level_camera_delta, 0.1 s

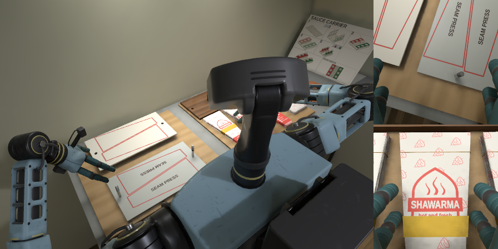R 249 725 933, -32 82 47, 82 0 57, 82, tips 19 -49 131, 19 50 131, -19 50 131, -19 -50 131. L -312 592 524, 36 82 45, 77 0 -63, 112, tips 19 66 131, 19 -66 131, -19 -66 131, -19 66 131. Base. Camera 1562, -2 64 77, 100 4 0

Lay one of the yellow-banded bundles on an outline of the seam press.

R500501500500500500493t500502500i500495500m500495500r500505500 L500500500i500500500m500500500 B500500500
